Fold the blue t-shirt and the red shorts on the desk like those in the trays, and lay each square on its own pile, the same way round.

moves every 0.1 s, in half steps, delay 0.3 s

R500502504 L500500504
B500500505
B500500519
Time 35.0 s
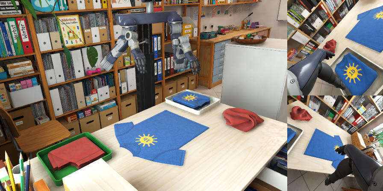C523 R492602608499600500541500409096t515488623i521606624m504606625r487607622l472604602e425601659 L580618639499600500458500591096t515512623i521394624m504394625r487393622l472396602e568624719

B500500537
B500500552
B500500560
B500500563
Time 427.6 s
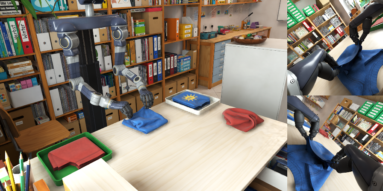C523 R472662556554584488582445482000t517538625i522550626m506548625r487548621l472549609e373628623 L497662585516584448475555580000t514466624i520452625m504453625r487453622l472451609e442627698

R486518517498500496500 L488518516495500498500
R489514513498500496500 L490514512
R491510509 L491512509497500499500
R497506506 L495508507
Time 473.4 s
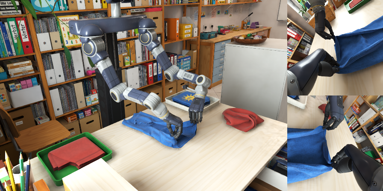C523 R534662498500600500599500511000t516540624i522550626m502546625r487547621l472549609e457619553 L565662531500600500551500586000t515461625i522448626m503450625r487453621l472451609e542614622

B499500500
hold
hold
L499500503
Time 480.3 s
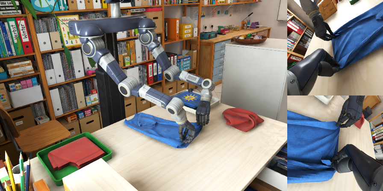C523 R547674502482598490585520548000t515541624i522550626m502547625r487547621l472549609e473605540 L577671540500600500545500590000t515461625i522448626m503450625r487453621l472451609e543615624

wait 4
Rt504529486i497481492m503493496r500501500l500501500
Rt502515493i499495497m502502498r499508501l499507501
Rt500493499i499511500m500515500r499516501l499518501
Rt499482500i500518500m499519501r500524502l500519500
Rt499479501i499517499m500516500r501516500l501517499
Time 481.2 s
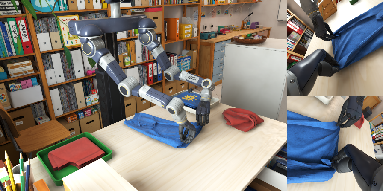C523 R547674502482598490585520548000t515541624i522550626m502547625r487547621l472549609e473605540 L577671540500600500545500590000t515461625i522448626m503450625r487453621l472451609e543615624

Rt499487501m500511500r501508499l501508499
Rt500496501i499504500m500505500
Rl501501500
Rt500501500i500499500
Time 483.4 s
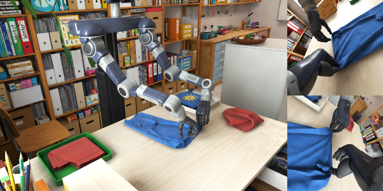C523 R550667503493600497591508541032t515523624i521570625m504570626r487571622l473573609e471608542 L577671540500600500545500590000t515461625i522448626m503450625r487453621l472451609e543615624

R479492482501514497500
R475494479501514497500
R472494477500514496500
R468496474501514497500e502494487
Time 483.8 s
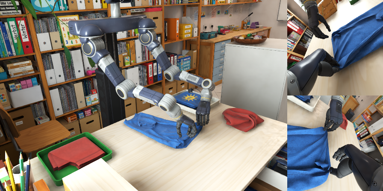C523 R547664499497600499595503532032t515523624i521570625m504570626r487571622l473573609e469611544 L577671540500600500545500590000t515461625i522448626m503450625r487453621l472451609e543615624

R466496471499514498500
R465496473499512498500
R463500474500512500500
R471500479500510500500
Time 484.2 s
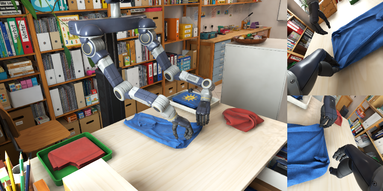C523 R542662493499600500598501521032t515523624i521570625m504570626r487571622l473573609e465613545 L577671540500600500545500590000t515461625i522448626m503450625r487453621l472451609e543615624

R481500485500506500500
R488500495
hold
hold
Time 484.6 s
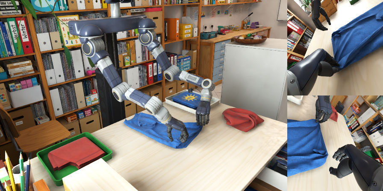C523 R535662487500600500599500513032t515523624i521570625m504570626r487571622l473573609e463615545 L577671540500600500545500590000t515461625i522448626m503450625r487453621l472451609e543615624

hold
R500500504
hold
L495496503
L493492499
L488488495502500499500
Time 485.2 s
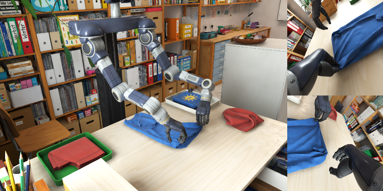C523 R533662486500600500599500512032t515523624i521570625m504570626r487571622l473573609e462615544 L577671540500600500545500590000t515461625i522448626m503450625r487453621l472451609e543615624

L484486491504500498500
L482486487504500498500
L480486484504500498500
L480486484505500497500
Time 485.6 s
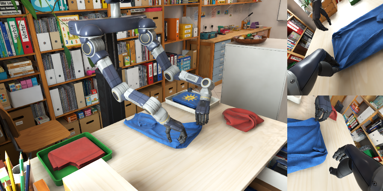C523 R534662486500600500599500512032t515523624i521570625m504570626r487571622l473573609e462615544 L575669539500600501544499590000t515461625i522448626m503450625r487453621l472451609e543615624

L479488482505502497500
L479490482505502497500
L477492483507500496500
L477496483507500496500
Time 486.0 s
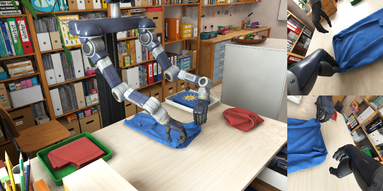C523 R534662486500600500599500512032t515523624i521570625m504570626r487571622l473573609e462615544 L572666534502600504544495589000t515461625i522448626m503450625r487453621l472451609e543615622

L478500480507500496500
L479508482507500496500
L480514484505500497500
L480516484505500497500
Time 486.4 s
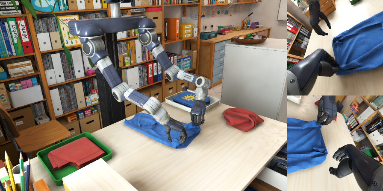C523 R534662486500600500599500512032t515523624i521570625m504570626r487571622l473573609e462615544 L567665530505599510545489589000t515461625i522448626m503450625r487453621l472451609e544613618

L481518485505500497500
L481518485505500497500
L482518487504500498500
L483518489503500496500
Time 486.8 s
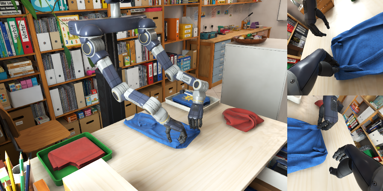C523 R534662486500600500599500512032t515523624i521570625m504570626r487571622l473573609e462615544 L563668525507599515544484588000t515461625i522448626m503450625r487453621l472451609e544612613

L486518491
L489514497502500499500
L493510499
hold
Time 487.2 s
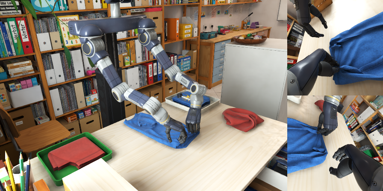C523 R534662486500600500599500512032t515523624i521570625m504570626r487571622l473573609e462615544 L560671521509598517544481588000t515461625i522448626m503450625r487453621l472451609e543610609

L498502505
hold
hold
hold
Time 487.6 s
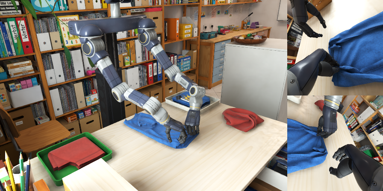C523 R534662486500600500599500512032t515523624i521570625m504570626r487571622l473573609e462615544 L559673520509598518544480588000t515461625i522448626m503450625r487453621l472451609e543610607

hold
hold
L498502510
hold
hold
L498500505
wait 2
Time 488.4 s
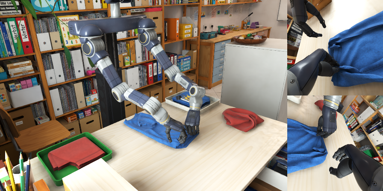C523 R534662486500600500599500512032t515523624i521570625m504570626r487571622l473573609e462615544 L559674520509598518544480588000t515461625i522448626m503450625r487453621l472451609e542610607

R490498507
R483498511499496503500 L497498504
R473496517498492505500 L496496502
R466496521499490507500 L494496501
R460498526499488507500 L494496501
R456498528498488508500 L495494498498500501500
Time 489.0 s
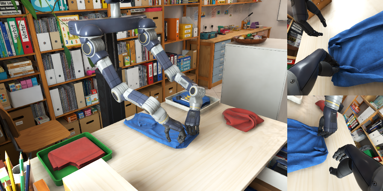C523 R532662486499600500599501513032t515523624i521570625m504570626r487571622l473573609e462616545 L559674520509598518544480588000t515461625i522448626m503450625r487453621l472451609e543610607

R455498531498488510500 L495496498
R459498533498488510500 L493498499
R461500537498486508500 L493498499
R463502540498486508500 L495498498498500501500
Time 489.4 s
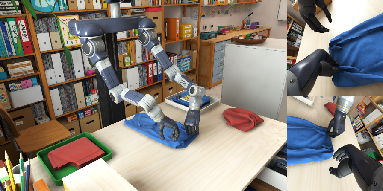C523 R523661491494600498598506521032t515523624i521570625m504570626r487571622l473573609e457619547 L558673519509598518544480588000t515461625i522448626m503450625r487453621l472451609e543610607

R466504543499488507500 L495498498
R467504545498488508500 L494500497
R466506546498488508500 L494502497498502501500
R466508546498488508500 L494502497
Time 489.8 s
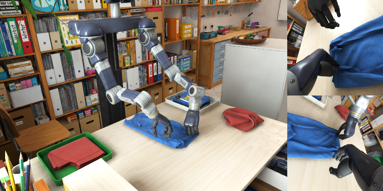C523 R515661497489599496595512530032t515523624i521570625m504570626r487571622l473573609e452622551 L557672518508598518544480588000t515461625i522448626m503450625r487453621l472451609e542609605

R466510546498488508500 L492502498497500499500
R468512547498488508500 L493502499
R469514544497490506500 L494502501
R471516543498492505500 L496502500
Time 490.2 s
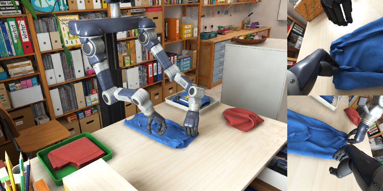C523 R508661506484598493591518538032t515523624i521570625m504570626r487571622l473573609e445625556 L556673516508598517544482588000t515461625i522448626m503450625r487453621l472451609e542609604

R473518539499492503500
R476520536498492501500 L497502504
R480526531500494500500 L498502505
R486532525500496500500
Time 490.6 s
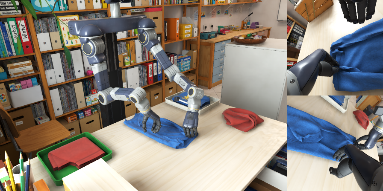C523 R501664515480597489586523545032t515523624i521570625m504570626r487571622l473573609e437627561 L555673514508598516544482588000t515461625i522448626m503450625r487453621l472451609e542609603

R491528521500496500500 L499502507
R492520515
R498512508
hold
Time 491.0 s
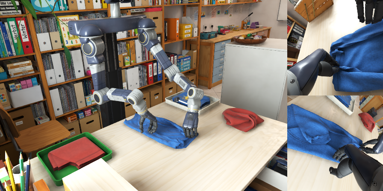C523 R496670522480597487584524549032t515523624i521570625m504570626r487571622l473573609e429628564 L555674514508598516544482588000t515461625i522448626m503450625r487453621l472451609e541608603

R499500503
hold
hold
hold
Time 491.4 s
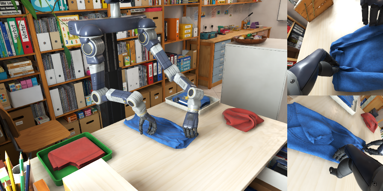C523 R495673524480597487583524551032t515523624i521570625m504570626r487571622l473573609e427628565 L555674514508598516544482588000t515461625i522448626m503450625r487453621l472451609e541608603

hold
R504504507
R507506510
R515506515
R521504518
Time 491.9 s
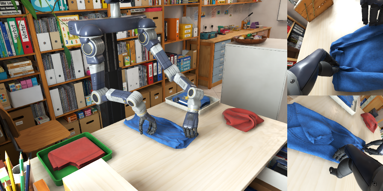C523 R495672524480597487583524550032t515523624i521570625m504570626r487571622l473573609e427628565 L555674514508598516544482588000t515461625i522448626m503450625r487453621l472451609e541608603

R525502521
R527502524
R529502525
R528500523
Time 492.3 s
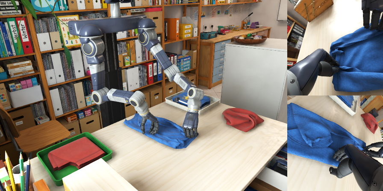C523 R499673526480597487583524550032t515523624i521570625m504570626r487571622l473573609e428628565 L555674514508598516544482588000t515461625i522448626m503450625r487453621l472451609e541608603

R525500521
R524502519
R519502515
R515498510
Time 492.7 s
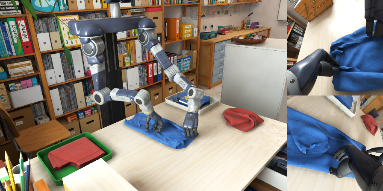C523 R505673531480597487583524550032t515523624i521570625m504570626r487571622l473573609e430628564 L555674514508598516544482588000t515461625i522448626m503450625r487453621l472451609e541608603

R510492506
R508484502502500499500
R506476499503500496500
R505470497
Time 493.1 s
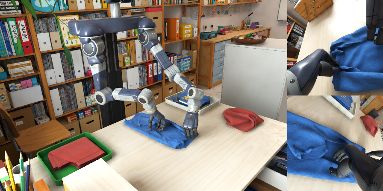C523 R509673533480597487583524550032t515523624i521570625m504570626r487571622l473573609e433628563 L555674514508598516544482588000t515461625i522448626m503450625r487453621l472451609e541608603

R504474498501500497500
R503482501
R501492502
R501498502500500500500
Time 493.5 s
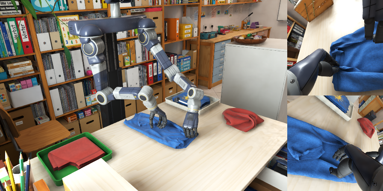C523 R511667532482598489583522551032t515523624i521570625m504570626r487571622l473573609e435628563 L555674514508598516544482588000t515461625i522448626m503450625r487453621l472451609e541608603

hold
hold
hold
R500498491500506500500t500496500i500504500m500504500r500504500l500504500 Lt505465482i497521490
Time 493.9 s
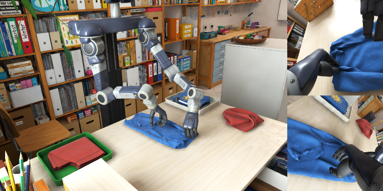C523 R511666532482598489584521551032t515523624i521570625m504570626r487571622l473573609e436628562 L555674514508598516544482588000t515461625i522448626m503450625r487453621l472451609e541608603

R499492478501512497500t500494500i500505500m500505500r500505500l500505500e529494496 Lt503477490i498511495m501501498r499493501l498493501
R499490469501516497500t500495500 Lt501502498i499492500m501489500r499483501l497482502
R498488467501516497500i500502500m500502500 L498498505t500520499i499483499m500478501r499475500l499477501
R498488462501518497500 Lt501525500i500480500m501482500r500483500l502479499
R501488463501518497500 Li500483499m501487499r501491499
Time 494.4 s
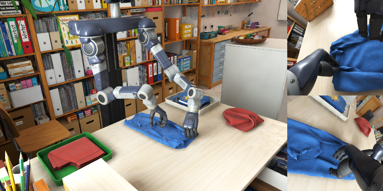C523 R511665529483598490586520547038t515520624i521574625m504574626r487574622l473576610e437627562 L555674514508598516544482588000t515460625i522447626m503449625r487451622l472450609e541608603

R501490468499518498500 Lt500508500m501493499r501494500
R498492476500514500500 L498498508t500501500i500497499m500496500
R500494487500508500500 Ll500499500
hold
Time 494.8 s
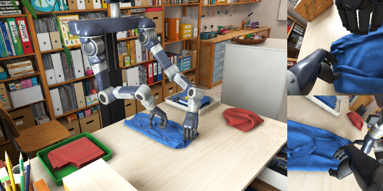C523 R511662521484598494592518536043t515518624i521575625m504576626r487576622l473578609e439627561 L555674513508598516544482588039t515481624i521427626m504428625r487429622l472424610e541608602

hold
hold
L498498505
hold
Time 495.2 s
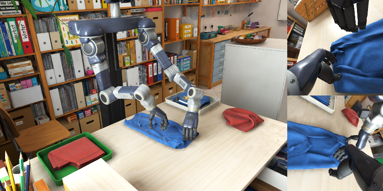C523 R511661517484599495594517530043t515518624i521575625m504576626r487576622l473578609e441626560 L555674514508598516544482588043t515482624i521424625m504424625r487424622l472422610e541608603

R498502505 L498498505
hold
L498498505
hold
L498500505
hold
R501500497500502500500 L498496505
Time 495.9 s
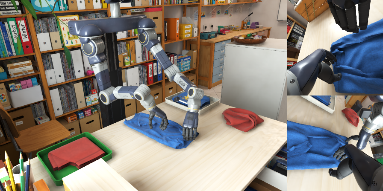C523 R511661517483598495594517530043t515518624i521575625m504576626r487576622l473578609e441626561 L555673513508598516544482588043t515482624i521424625m504424625r487424622l472422610e541608603

R506498490499506498500 L497492504
R508498482499508498500 L497488504498500501500
R512498476499510498500 L497484504
R516496471501512497500 L497482504498498501500
R520496469501514497500 L497482504e510480481
R522498470501516497500 L497484504500496500500
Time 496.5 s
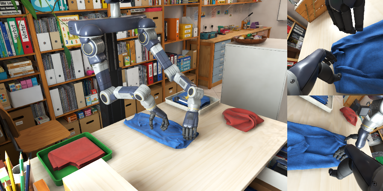C523 R512660515484599495595517526043t515518624i521575625m504576626r487576622l473578609e442626560 L555672513508599515544483588043t515482624i521424625m504424625r487424622l472422610e542608602

R522500473499516498500 L500484504498496501500
R524500473499514498500 L501484506498494501500
R526500477498514496500 L505488509498490501500
R529502478498514496500 L510488510498484501500
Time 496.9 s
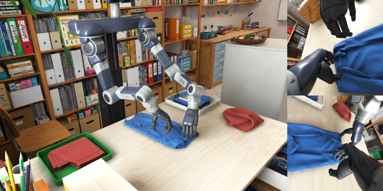C523 R517660508485599498598515516043t515518624i521575625m504576626r487576622l473578609e447624557 L555668512507599515542484589043t515482624i521424625m504424625r487424622l472422610e543608603

R533504480500514496500 L516490517498478501500
R533506482501514497500 L519490519498474501500
R533506485499514498500 L522490520496472502500
R533508489499512498500 L522494520496470502500
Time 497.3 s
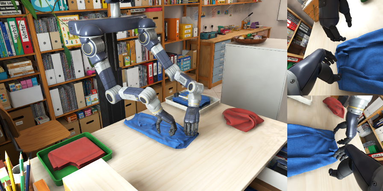C523 R523660501487599499599513506043t515518624i521575625m504576626r487576622l473578609e452623554 L556665513505599514535485592043t515482624i521424625m504424625r487424622l472422610e543609606

R530508493498512496500 L519496519497470499500
R527508495498510496500 L513500516499474498500
R523508497499510498500 L511500512497476499500
R521510498499508498500 L508504511498476501500
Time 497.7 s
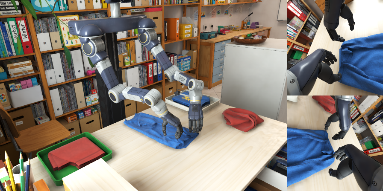C523 R530661497488599501599512496043t515518624i521575625m504576626r487576622l473578609e457620552 L561663516501599512515488598043t515482624i521424625m504424625r487424622l472422610e542612611

R521510500499508498500 L508506511498476501500
R519512501499508498500 L507510512497476499500
R519512501499506498500 L506510511497476499500
R515512503499506498500 L505510509497478499500
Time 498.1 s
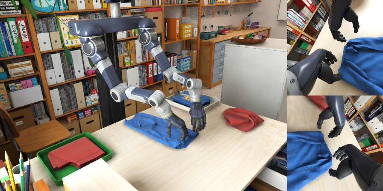C523 R536663496490600501599510489043t515518624i521575625m504576626r487576622l473578609e460619551 L564663518499599511495489599043t515482624i521424625m504424625r487424622l472422610e540615614

R512510505 L504510507497482499500
R508508507500504500500 L501510506500486500500
R506504506 L500508504500490500500
R503504505
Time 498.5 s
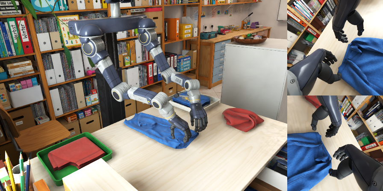C523 R540666495491600502598509483043t515518624i521575625m504576626r487576622l473578609e461618551 L565665519498600509478491597043t515482624i521424625m504424625r487424622l472422610e537617616

hold
hold
hold
hold
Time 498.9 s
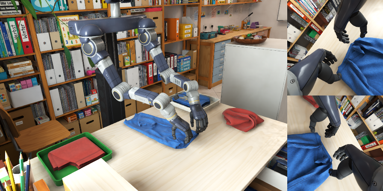C523 R542667496491600502598509482043t515518624i521575625m504576626r487576622l473578609e462617551 L566667519497600508470491595043t515482624i521424625m504424625r487424622l472422610e536618617

hold
L498502508
hold
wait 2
R499506503t500496500i500505500m500505500r500505500l500505500 L498508505
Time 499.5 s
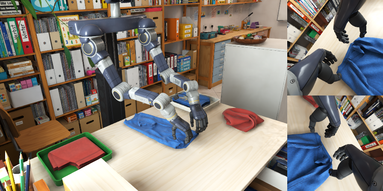C523 R542667496491600502598509482043t515518624i521575625m504576626r487576622l473578609e462617551 L566667520497600508470491595043t515482624i521424625m504424625r487424622l472422610e536618617

R501512502500502500500 L498514505
R500518500 L498520505
R500522500500502500500 L498522505
R501522502t500499500 L498524505
R499522503 L498524505
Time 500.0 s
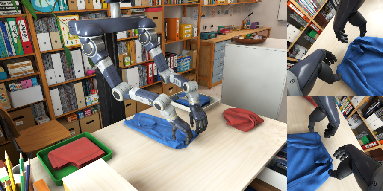C523 R542668495491600502598509481049t515515624i521579625m504579626r487580622l473582610e462617551 L566668520497600508470491595043t515482624i521424625m504424625r487424622l472422610e535618617

R499522503 L498522505
R497522504 L498522505
R497516504 L497520504
R498514505 L497516504
